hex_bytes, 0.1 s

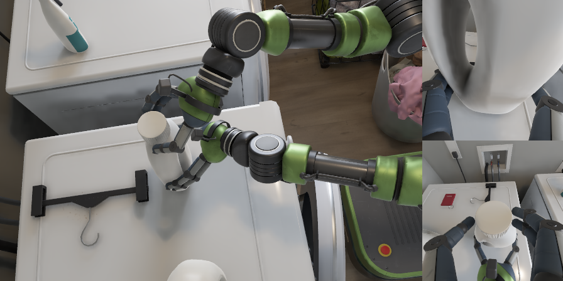R -180 665 304, -78 61 -14, -19 -1 98, 64, tips 0 -40 145, 12 41 146, -12 41 146. L -183 830 307, -90 42 -11, -11 0 99, 121, tips 0 70 146, 12 -70 147, -12 -68 147. Camera 1885, -11 92 38, 99 11 0

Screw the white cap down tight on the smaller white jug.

8038077FA8CD80D7629338008597F38007BC7FA8007C37FA800800800800800800276800800800800800800800800800
